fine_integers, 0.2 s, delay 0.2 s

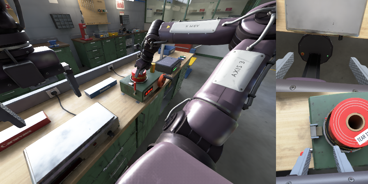R 437 -513 219, 39 -1 -92, -1 -100 0, 44. L 370 -67 348, 0 0 -100, 0 -100 0, 110. Camera 105 -71 517, 47 -61 -63, -79 -61 0
43668,-51270,21854,30724,-185,6246,4393,37007,-6652,34835,-31388,-6,2,11000

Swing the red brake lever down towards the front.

47160,-46609,21076,30953,-93,5457,4393,37034,-6621,34823,-31408,-19,1,11000
